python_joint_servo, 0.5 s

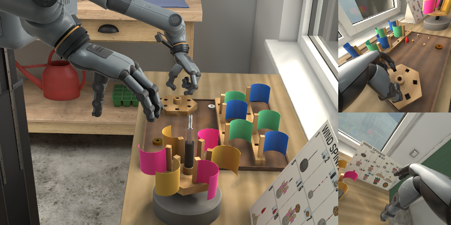R joints 53 123 -59 134 -108 30 -131, 466 -294 379, 22 1 -98, 97 6 22, 96, tips 17 -13 122, 29 106 123, 6 107 125, -18 107 121. L joints -34 50 10 102 93 -54 -31, 316 432 62, -16 -40 -90, -97 25 6, 24, tips 17 -19 108, 26 -74 109, 6 -44 75, -13 -40 67. Torso joints 781. Base. Camera 828 -1047 812, -31 83 -47, 93 36 2
right.servo_j([0.923, 2.154, -1.028, 2.344, -1.889, 0.515, -2.287])
right.gripper.move(0.096)
right.move_thumb(0.017, -0.013, 0.122)
right.move_index(0.029, 0.106, 0.123)
right.move_middle(0.006, 0.107, 0.125)
right.move_ring(-0.018, 0.107, 0.121)
left.servo_j([-0.590, 0.875, 0.181, 1.783, 1.630, -0.938, -0.547])
left.gripper.move(0.024)
left.move_thumb(0.017, -0.019, 0.108)
left.move_index(0.026, -0.074, 0.109)
left.move_middle(0.006, -0.044, 0.075)
left.move_ring(-0.013, -0.040, 0.067)
torso.move(0.781)
base.move(0.000, 0.000, 0.000)

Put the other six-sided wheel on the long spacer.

right.servo_j([0.922, 2.155, -1.029, 2.344, -1.888, 0.514, -2.288])
right.move_index(0.029, 0.106, 0.124)
left.servo_j([-0.555, 0.833, 0.123, 1.730, 1.602, -0.905, -0.589])
left.gripper.move(0.005)
left.move_thumb(0.017, -0.031, 0.108)
left.move_index(0.025, -0.060, 0.109)
